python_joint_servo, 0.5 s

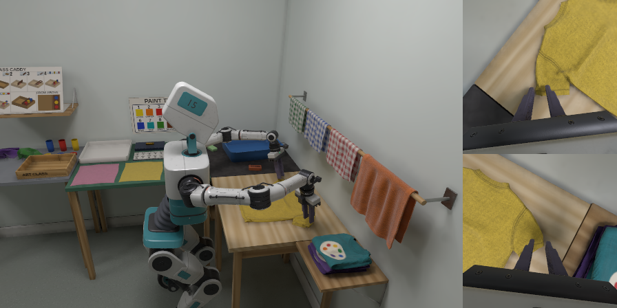R joints 106 35 -108 71 -78 74 -165, 622 -233 54, 21 7 -97, 33 -94 0, 30. L joints 88 37 -80 69 90 -80 -15, 629 217 42, 21 -22 -95, -72 -70 0, 30. Torso joints 210. Base. Camera -12 -1416 1024, 17 88 -44, 98 -18 2
right.servo_j([1.845, 0.605, -1.880, 1.237, -1.369, 1.287, -2.882])
right.gripper.move(0.030)
left.servo_j([1.539, 0.649, -1.400, 1.205, 1.571, -1.399, -0.255])
left.gripper.move(0.030)
torso.move(0.210)
base.move(0.000, 0.000, 0.000)

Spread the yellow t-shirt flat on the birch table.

right.servo_j([1.925, 0.573, -1.863, 1.328, -1.339, 1.387, -2.695])
left.servo_j([1.599, 0.649, -1.420, 1.258, 1.528, -1.423, 0.040])
left.gripper.move(0.039)
torso.move(0.214)
